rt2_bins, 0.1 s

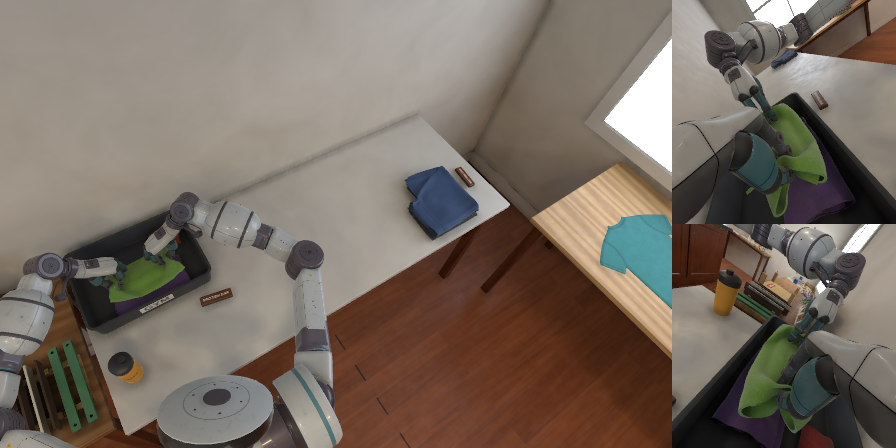R 834 -31 132, 0 10 -100, 0 100 10, 6, tips 21 43 153, 28 68 155, 6 71 153. L 831 141 134, 0 -9 -100, -1 100 -9, 1, tips 23 -43 153, 35 -65 155, 6 -65 154. Base. Camera -56 -58 1546, 41 -36 -84, -55 -83 8

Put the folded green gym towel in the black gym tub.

0 128 129 120 128 128 128 255 128 128 128 128 128 128 128 128 128 128 128 120 128 128 128 255 128 128 128 128 128 128 128 128 128 128 128 128
